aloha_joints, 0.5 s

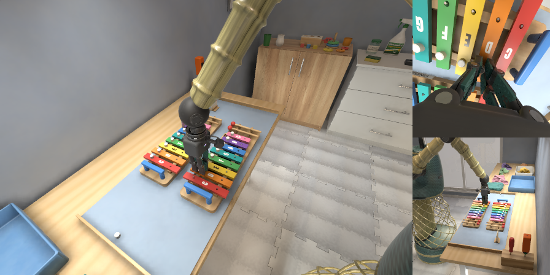R joints 131 3 25 108 -40 -33 43, 684 -30 70, 0 0 -100, -13 99 0, 9. Torso joints 591. Base. Camera 371 293 581, 50 -58 -64, -78 -62 -5
[2.280, 0.044, 0.432, 1.884, -0.700, -0.569, 0.747, 0.08, 0.591, 0.000, 0.000, 0.000]

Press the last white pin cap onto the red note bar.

[2.280, 0.043, 0.431, 1.885, -0.699, -0.566, 0.748, 0.21, 0.591, 0.000, 0.000, 0.000]
